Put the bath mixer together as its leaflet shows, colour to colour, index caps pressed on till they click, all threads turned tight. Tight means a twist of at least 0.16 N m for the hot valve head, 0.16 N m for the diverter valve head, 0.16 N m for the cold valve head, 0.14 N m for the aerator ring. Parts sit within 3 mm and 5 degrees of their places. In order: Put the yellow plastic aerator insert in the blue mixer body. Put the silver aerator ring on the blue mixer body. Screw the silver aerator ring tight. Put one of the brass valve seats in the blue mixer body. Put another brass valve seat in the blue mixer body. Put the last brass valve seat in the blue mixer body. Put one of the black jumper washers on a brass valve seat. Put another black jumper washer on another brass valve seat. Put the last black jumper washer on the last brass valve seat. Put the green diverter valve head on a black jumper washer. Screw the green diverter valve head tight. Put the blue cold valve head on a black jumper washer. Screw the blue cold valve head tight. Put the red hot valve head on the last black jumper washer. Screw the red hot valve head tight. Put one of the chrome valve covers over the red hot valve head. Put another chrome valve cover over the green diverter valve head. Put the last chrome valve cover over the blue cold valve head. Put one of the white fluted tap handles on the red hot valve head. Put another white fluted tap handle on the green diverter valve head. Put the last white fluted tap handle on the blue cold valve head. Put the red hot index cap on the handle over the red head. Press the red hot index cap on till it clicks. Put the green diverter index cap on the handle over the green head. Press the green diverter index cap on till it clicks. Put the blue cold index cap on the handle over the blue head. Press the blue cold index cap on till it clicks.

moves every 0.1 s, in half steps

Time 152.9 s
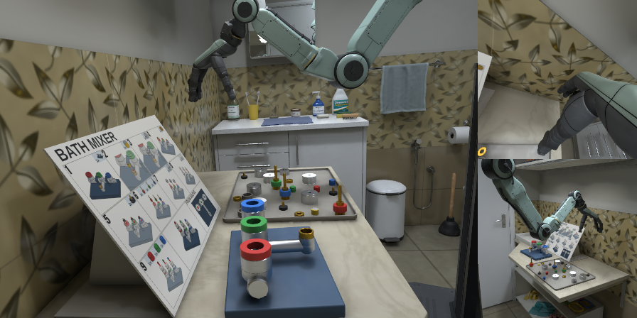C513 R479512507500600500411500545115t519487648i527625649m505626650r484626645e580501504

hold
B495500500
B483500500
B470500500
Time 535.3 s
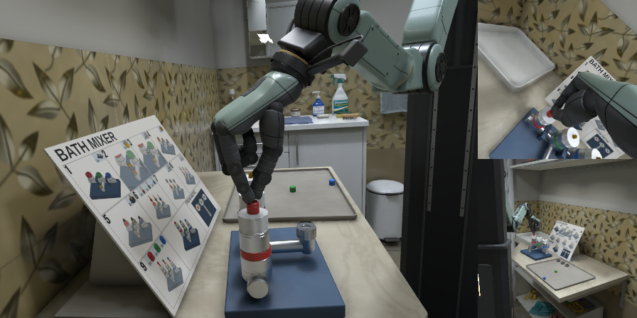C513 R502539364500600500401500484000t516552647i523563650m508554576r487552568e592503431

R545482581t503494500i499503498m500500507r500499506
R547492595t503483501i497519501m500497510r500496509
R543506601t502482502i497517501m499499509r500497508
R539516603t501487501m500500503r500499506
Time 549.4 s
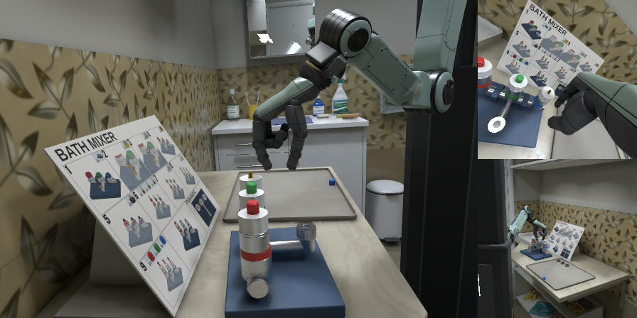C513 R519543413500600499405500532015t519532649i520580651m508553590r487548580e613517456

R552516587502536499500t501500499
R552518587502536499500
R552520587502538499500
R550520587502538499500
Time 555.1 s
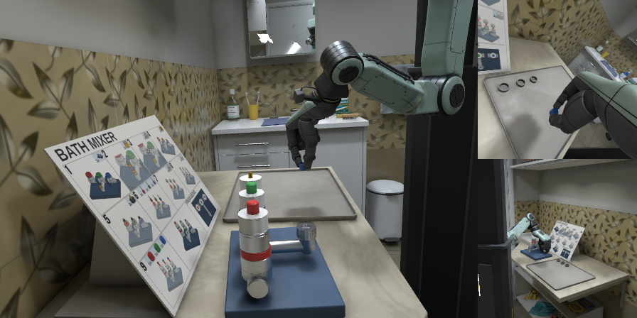C513 R535554452501600500460500592004t520540648i521572649m508554576r487552567e624520465

R441466418498474501500
R441464418498474501500
R440466419498474501500
R440468419498474501500
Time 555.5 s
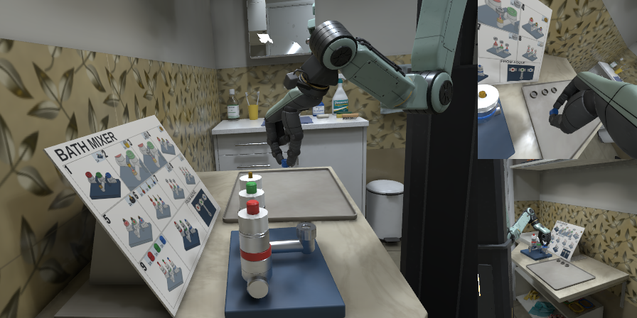C513 R522546433500600500443500582004t520540648i521572649m508554576r487552567e611517455

R440468419498474501500
R442470420498474501500
R447474427499474503500
R454480437499474503500
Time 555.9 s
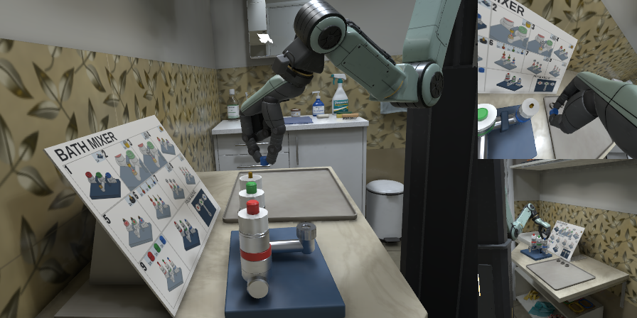C513 R509539416500600501427500569004t520540648i521572649m508554576r487552567e599511445

R463486448498474501500
R474496465498480501500
R483502481498486501500
R492504492
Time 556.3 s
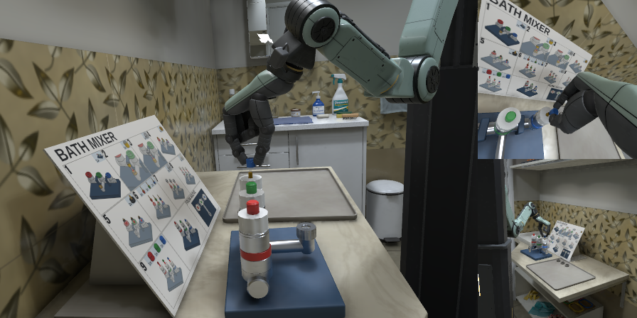C513 R503538407500600500417500556004t520540648i521572649m508554576r487552567e595509442

hold
hold
hold
hold
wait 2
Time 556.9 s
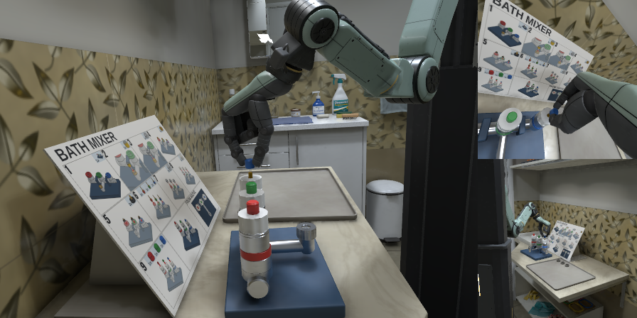C513 R503538407500600500417500556004t520540648i521572649m508554576r487552567e595509442

R499506498
R499512498
R500512500
R500512500
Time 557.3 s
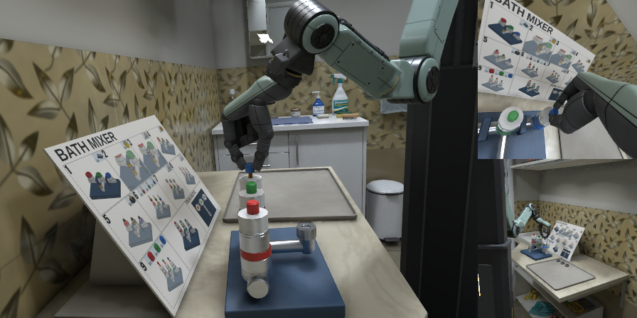C513 R502541407500600500417500556004t520540648i521572649m508554576r487552567e596509442

R500512500
R500510500
R500508500
Rt501506499i501495499
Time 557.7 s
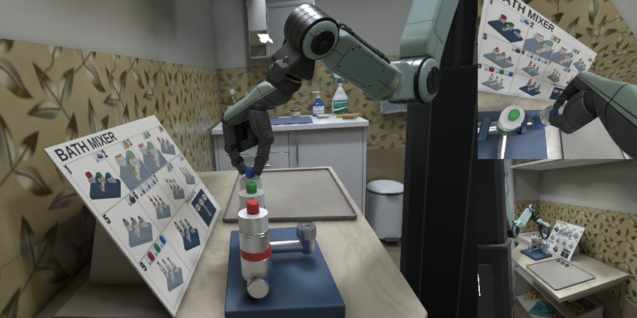C513 R502543407500600500417500556004t520539648i521572649m508554576r487552567e596509443

R500502500t500502500i500498500
Rt500499500i500501500
hold
Rt500499500
Ri499501500
